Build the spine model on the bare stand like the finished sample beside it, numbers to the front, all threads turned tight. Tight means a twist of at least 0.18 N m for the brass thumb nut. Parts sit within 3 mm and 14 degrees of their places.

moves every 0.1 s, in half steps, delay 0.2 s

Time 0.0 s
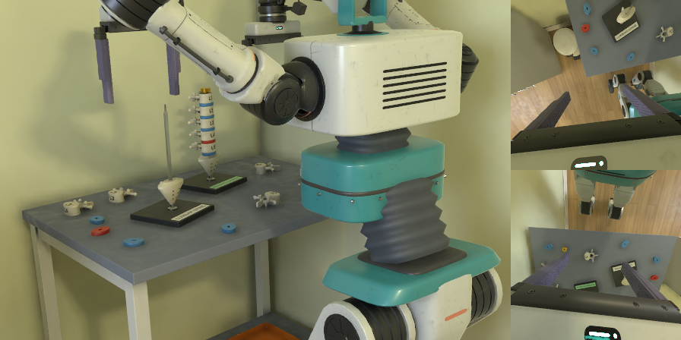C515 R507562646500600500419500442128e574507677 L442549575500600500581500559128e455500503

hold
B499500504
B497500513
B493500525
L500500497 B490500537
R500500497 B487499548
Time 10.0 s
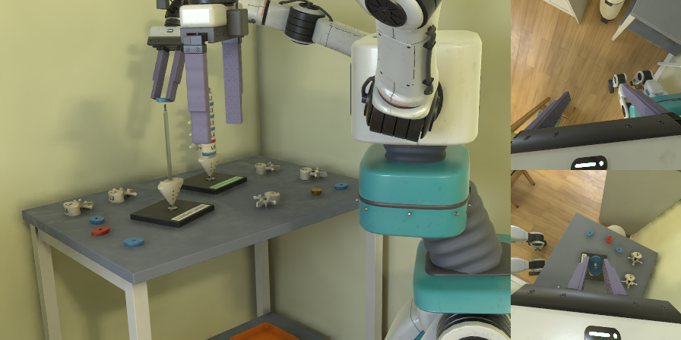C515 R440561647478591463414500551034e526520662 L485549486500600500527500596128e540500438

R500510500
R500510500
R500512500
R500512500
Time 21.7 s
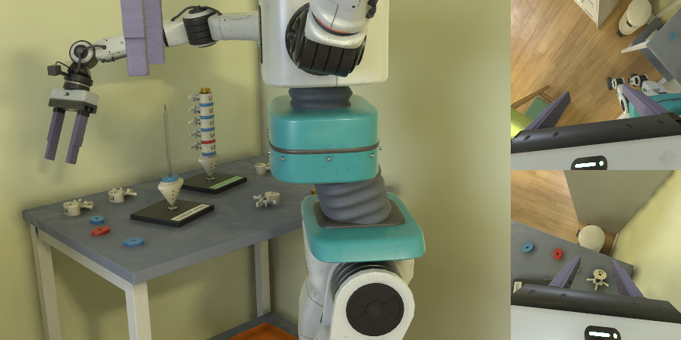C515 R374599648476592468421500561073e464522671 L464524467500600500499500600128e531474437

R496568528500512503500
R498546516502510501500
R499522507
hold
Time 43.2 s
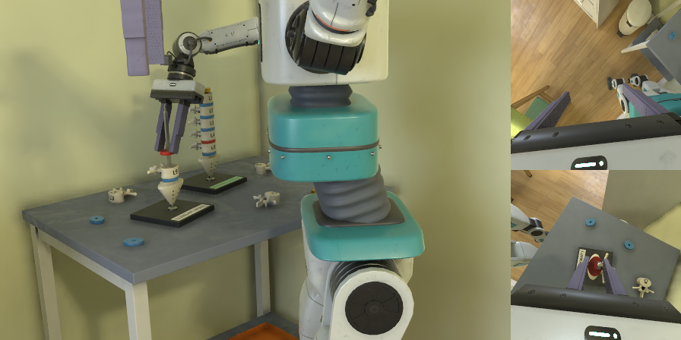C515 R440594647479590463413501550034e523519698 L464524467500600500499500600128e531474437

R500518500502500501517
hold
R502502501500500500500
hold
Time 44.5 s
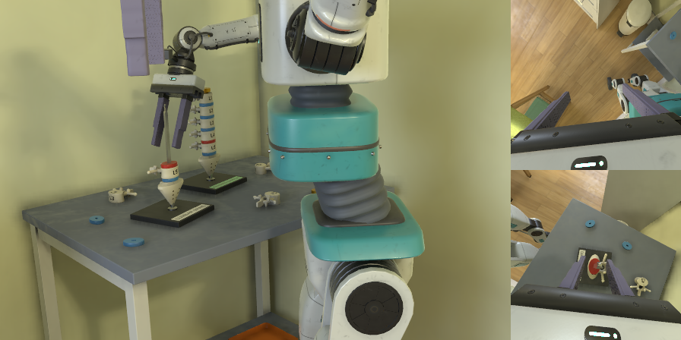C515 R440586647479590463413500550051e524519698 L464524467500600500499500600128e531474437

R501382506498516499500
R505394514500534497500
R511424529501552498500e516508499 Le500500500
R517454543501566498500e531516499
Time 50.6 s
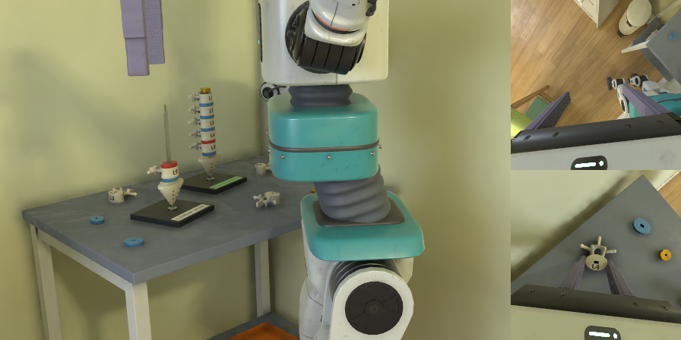C515 R529632725532595496486500401048e562540685 L464524467500600500499500600128e531474437

R464412467500446500500e526466492
R448410452498434499500e517464498
R436414443498432499500e505470504
R428418439498434499500e492458514
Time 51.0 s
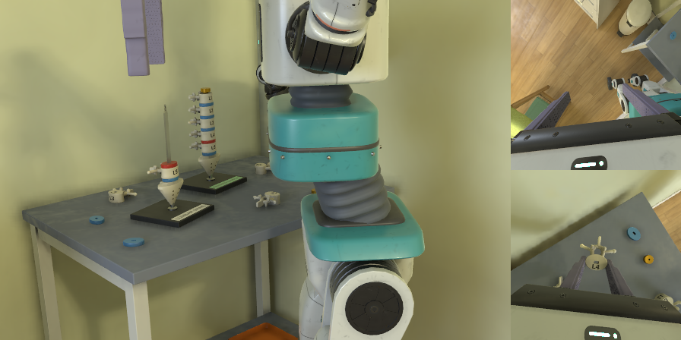C515 R525616722531595503507501400048e567535683 L464524467500600500499500600128e531474437

R425422434498436499500e481452521
R423426430498438499500e466448527
R423428430498438499500e457448530
R420430430498438499500e447452530 Le498498499
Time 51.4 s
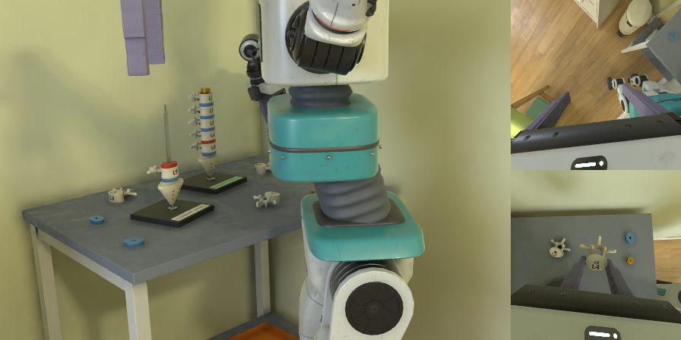C515 R509598709526595518555501417048e566526685 L464524467500600500499500600128e531474437

R418432429500438500500e440460529
R419436428500438500500e428478528
R418436429498438499500e422486528
R417440428498438499500e411498527
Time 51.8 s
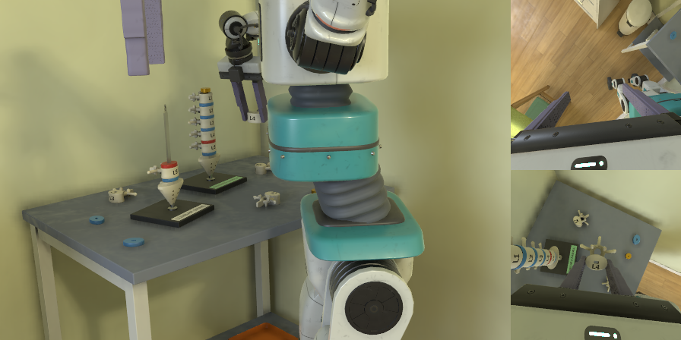C515 R492582693515594529587501451048e554515692 L464524467500600500499500600128e530474437

R415442427500436500500
R415444427500436500500
R413446426499434502500
R413452426499432502500
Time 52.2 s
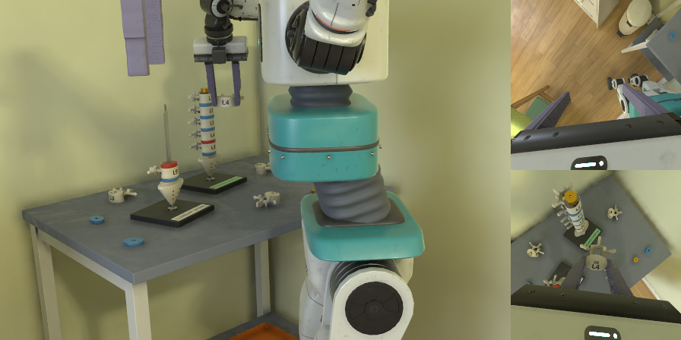C515 R474568677501594533600500498048e534515698 L464524467500600500499500600128e531474437

R415460427500430500500
R420472433500430500500e421500484
R431486442500434500500e447496487
R449502455499444502500
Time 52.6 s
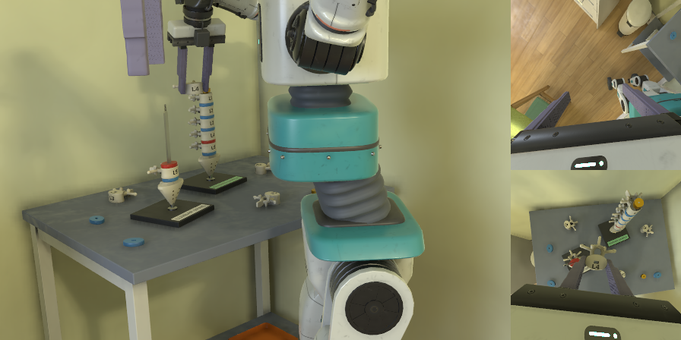C515 R455557660484595529587500549048e509517697 L464524467500600500499500600128e530474437

R464514467499454502500
R481522483499466502500
R491522493499478502500
R497514498500490500500
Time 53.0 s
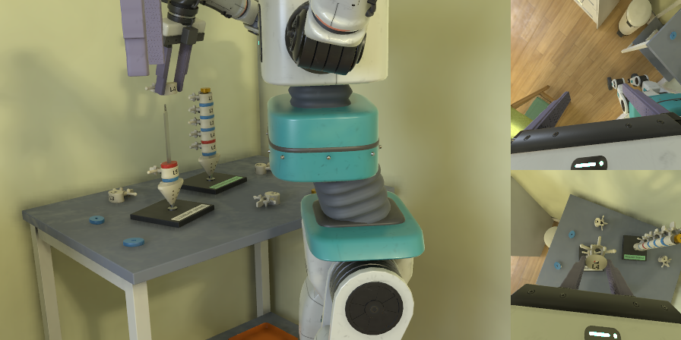C515 R443557650474595519558500581048e501517695 L464524467500600500499500600128e530474437

hold
R500500500500500500500
hold
hold
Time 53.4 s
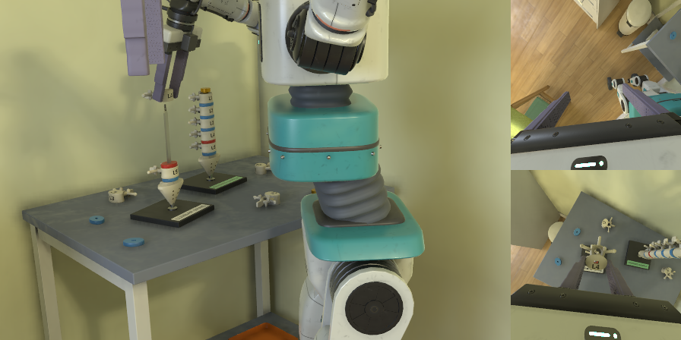C515 R441560649472595516549500587048e503518696 L464524467500600500499500600128e531474437

R500504500
R497510500499502502500
R497512500
R500510500
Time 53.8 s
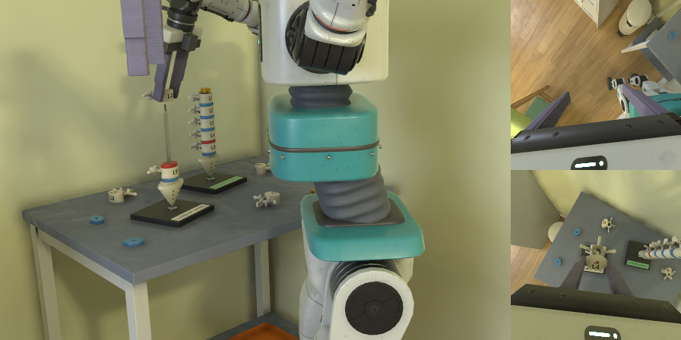C515 R441560649472595516549500587048e503518696 L464524467500600500499500600128e530474437

R500510500
R500510500
R500510500
R500510500
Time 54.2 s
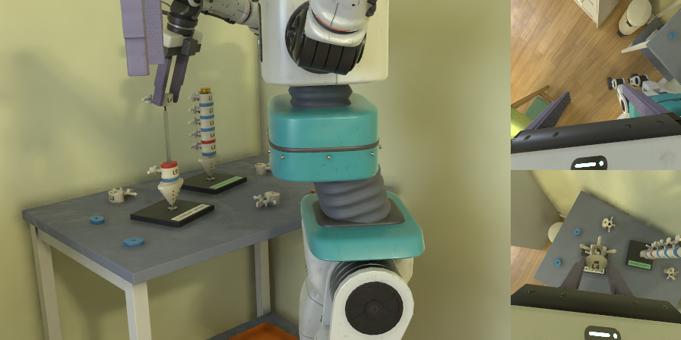C515 R441563649471594516550501587048e504518696 L464524467500600500499500600128e530474437

R500510500
R500510500
R500510500
R500510500
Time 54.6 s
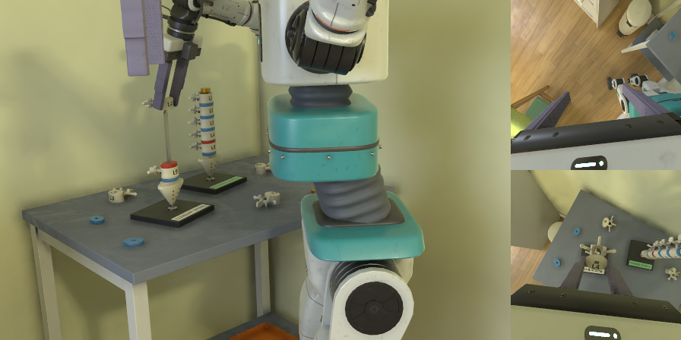C515 R441565649471594516550501587048e505519696 L464524467500600500499500600128e530474437

R500510500
R500510500
R500506500
hold
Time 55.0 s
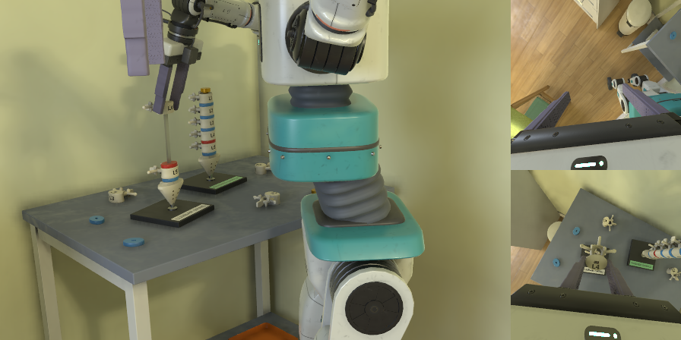C515 R441567649471594516550501587048e506519696 L464524467500600500499500600128e530474437

hold
R500514500
R500530500
R500548500
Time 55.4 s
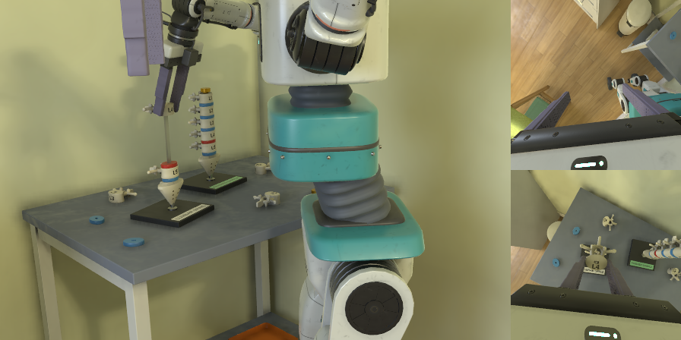C515 R441568649471594516550501587048e506519696 L464524467500600500499500600128e530474437

R500560500
R502566501
R500566500
R500560500500500500500
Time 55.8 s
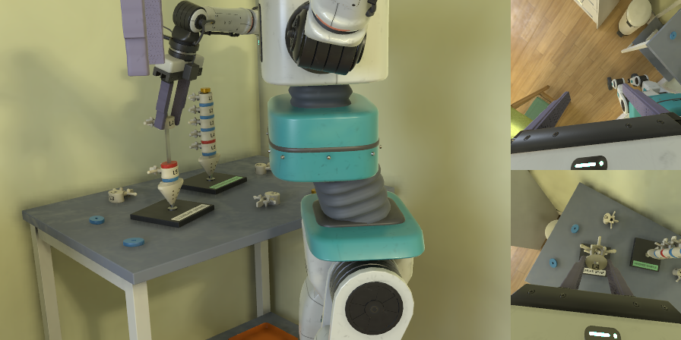C515 R441578649471594516550501587048e507521697 L464524467500600500499500600128e530474437

R500552500
R500544500
R500534500
R500524500
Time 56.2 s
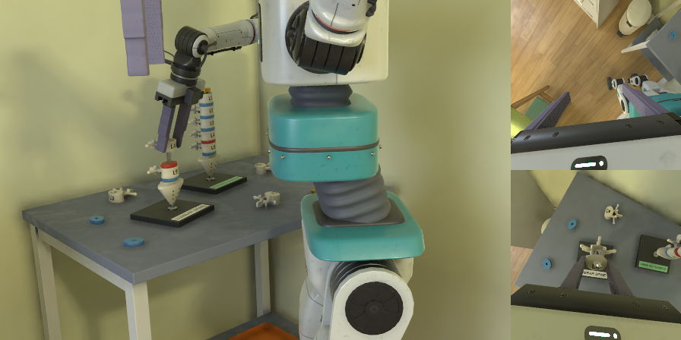C515 R441592649471594516550501587048e507523697 L464524467500600500499500600128e531474437

R500516500500500500518
R500508500
hold
hold
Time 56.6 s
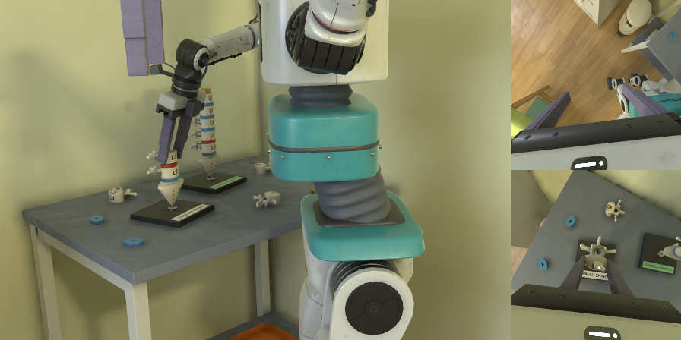C515 R441598649471594516550501587048e507525696 L464524467500600500499500600128e531474437

hold
hold
hold
hold
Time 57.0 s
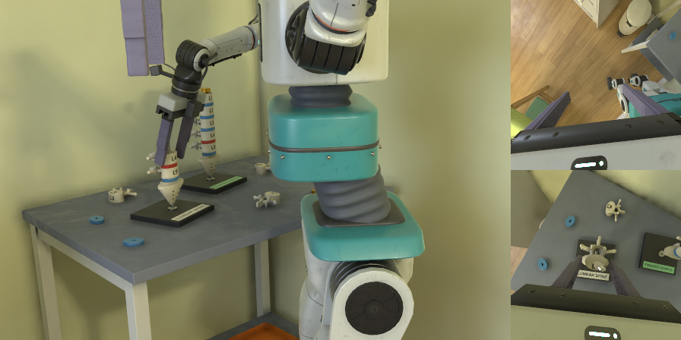C515 R441598649471594516550501587066e507525696 L464524467500600500499500600128e530474437

R500476500
R500448500
R500418500
R500396500
R500386500
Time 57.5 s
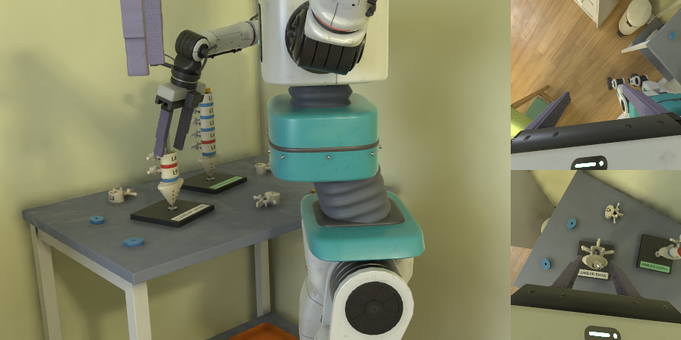C515 R441590649471594516550501587066e507524697 L464524467500600500499500600128e530474437

R500384500e478478496
R500384497501498498500e469476494 Le500500497
R495392486502492501500
R485432458503484502500
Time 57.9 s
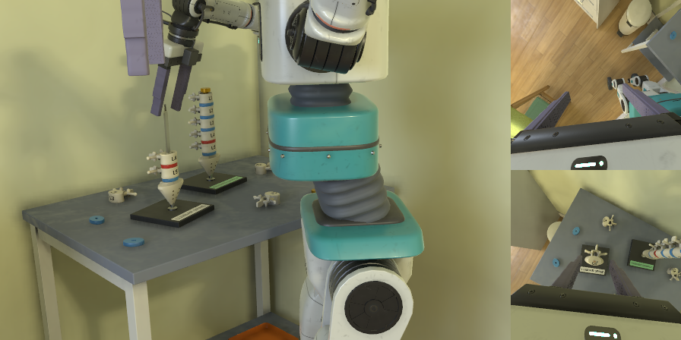C515 R441565649471594516550501587066e506519696 L464524467500600500499500600128e530474437

R474480429503476502500
R468532420502476504500
R469570423502478504489
R474590429500480503500e457526477
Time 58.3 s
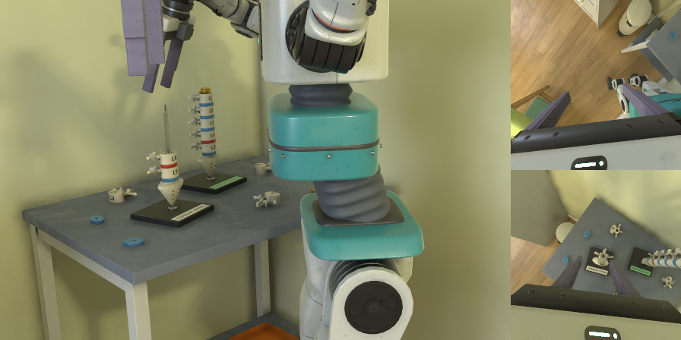C515 R437554638467593513537500593066e493517692 L464524467500600500499500600128e530474437

R477596432499482504500e463532476
R478598437499482504500
R478600440499484504500
R478602443499484504500
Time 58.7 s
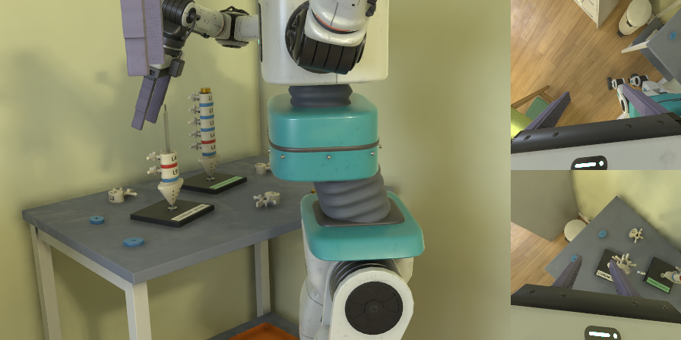C515 R431573622463592509523500597057e482523687 L464524467500600500499500600128e530474437

R480602444499484504500
R482604448500484503500
R483606454500486503500e482546471
R485600461499486504500
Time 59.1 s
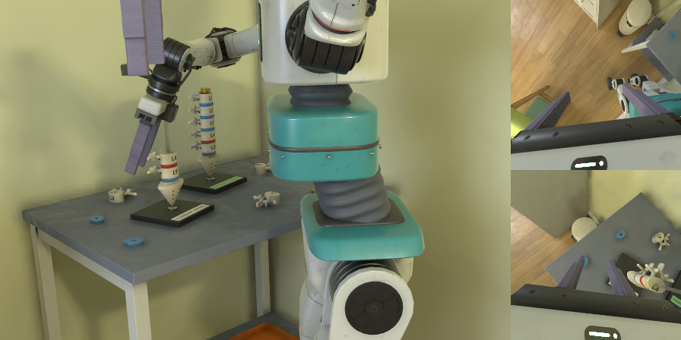C515 R427596610460592505511500599055e475534680 L464524467500600500499500600128e530474437

R487588467498486503500
R493568479499490502500
R497546490499494502500
R498524496499496502500
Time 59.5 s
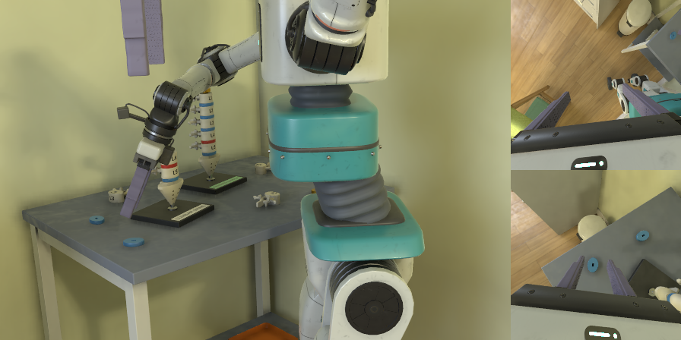C515 R423616601458591501501500600055e472544673 L464524467500600500499500600128e530474437

hold
hold
R500500503
R500502503
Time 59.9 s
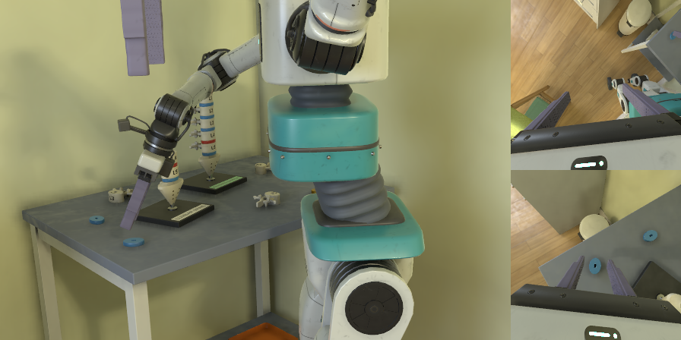C515 R423621600458591499499500600055e473547672 L464524467500600500499500600128e530474437

R499516502
R498532503
R499542502
R498542499
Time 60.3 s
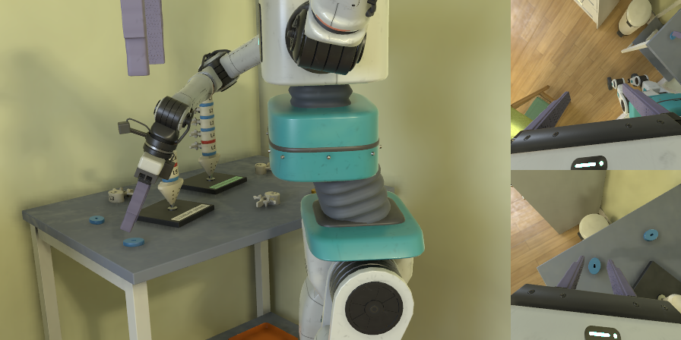C515 R423623601458591499499500600055e473548672 L464524467500600500499500600128e530474437

R500534497
R500522500
R500510500
R500504500
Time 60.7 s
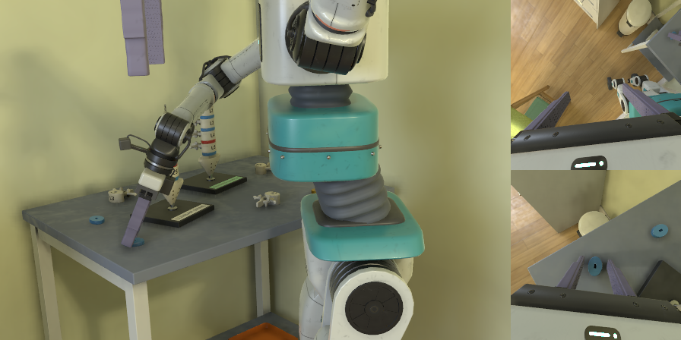C515 R423632601458591499499500600055e474552671 L464524467500600500499500600128e530474437

hold
hold
R500500500500500500460
R500500500500500500460
R500500500500500500460
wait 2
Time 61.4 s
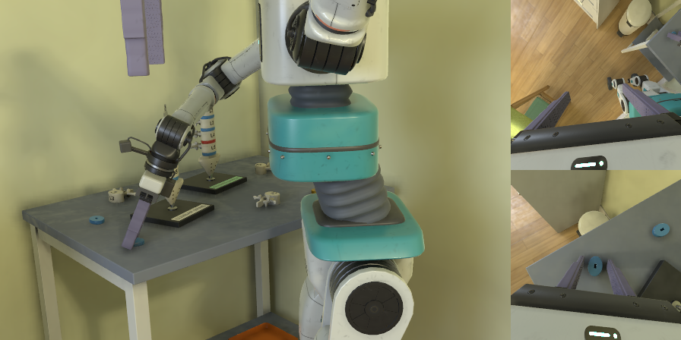C515 R423632601457591500499500600055e474552670 L464524467500600500499500600128e530474437

R500500500500500500463
hold
hold
R500486500
R500462500e492478507
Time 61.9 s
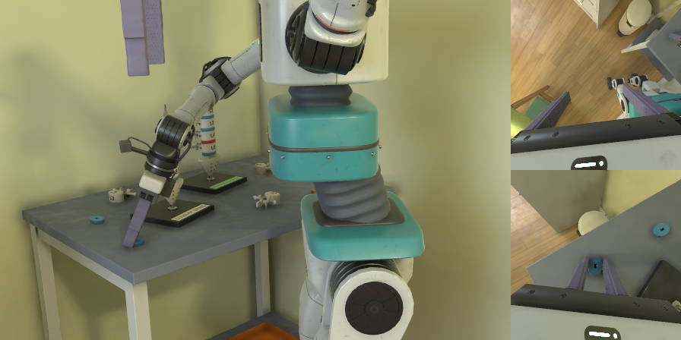C515 R423632601457591500499500600034e474552670 L464524467500600500499500600128e530474437

R500430503500496500500
R503400510500490500500
R508384519500482500500
R512382530501476498500
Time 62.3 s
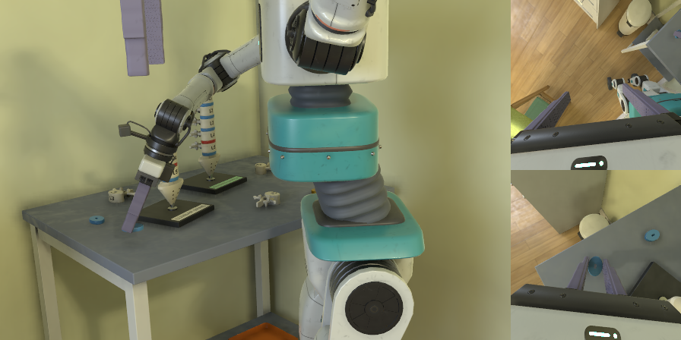C515 R423621601457590498496500600034e473548672 L464524467500600500499500600128e530474437

R515386539501472498500
R518388549501468498500e562428558
R520392559500466500500e582428558
R523398566498464499500
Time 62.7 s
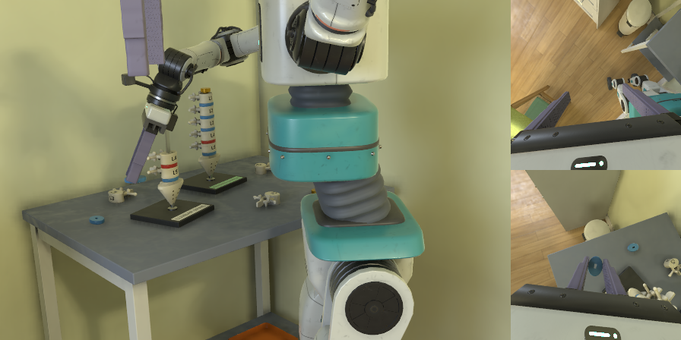C515 R426595609458590491477500597034e480534683 L464524467500600500499500600128e530474437

R526404571498460499500
R528408578500458500500
R529416583501456498500
R530428586501452498500
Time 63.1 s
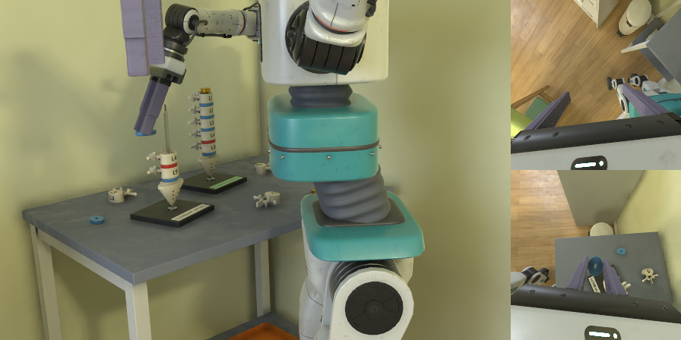C515 R432572624463590478450500587034e501521695 L464524467500600500499500600128e530474437

R526448581500452500500
R523472571500456500500
R516496551501464498500
R509514527503474500500
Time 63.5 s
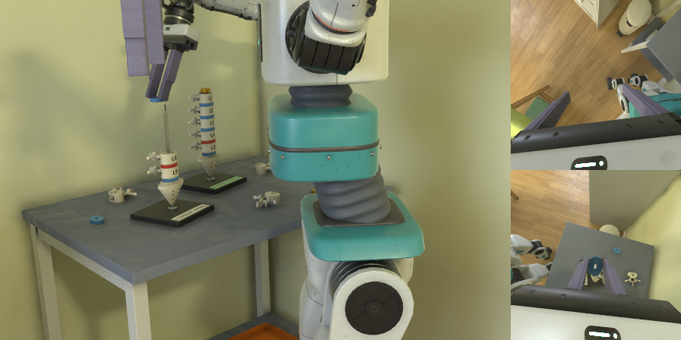C515 R438558642472590467423500564034e519517698 L464524467500600500499500600128e530474437

R503518512503486500500
R501510506
hold
R500502500
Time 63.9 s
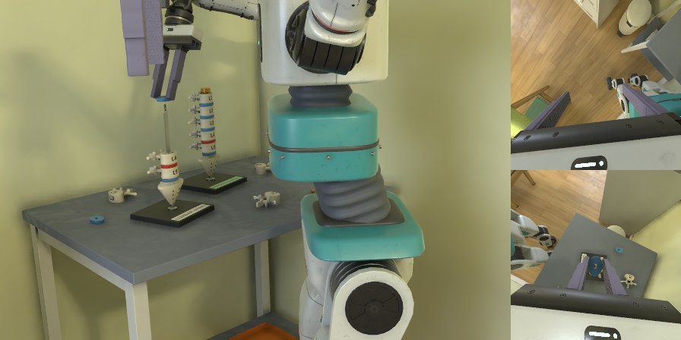C515 R440560647479591463414500550034e522517698 L464524467500600500499500600128e530474437

hold
R500502497
R498506496
R498510496498498499500
R498510499
